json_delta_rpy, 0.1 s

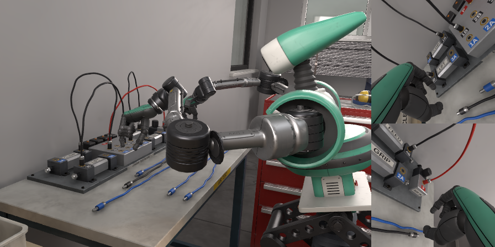R 583 -268 120, 3 -46 -89, 94 -28 17, 16, tips 15 25 124, 15 68 125, 6 44 74, -10 41 66, -22 39 59. L 584 218 122, 3 42 -91, -99 -9 -8, 15, tips 14 -25 124, 15 -68 125, 7 -44 74, -10 -40 66, -21 -39 60. Base. Camera 43 1060 413, 38 -90 -21, -92 -40 5

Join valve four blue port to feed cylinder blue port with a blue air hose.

{"right": {"position": {"x": 0.2, "y": -16.7, "z": -1.7}, "rotation": {"roll": -2.5, "pitch": 1.9, "yaw": 2.2}}, "left": {"position": {"x": -0.2, "y": -9.9, "z": -1.5}, "rotation": {"roll": 3.4, "pitch": 0.7, "yaw": -0.1}}}
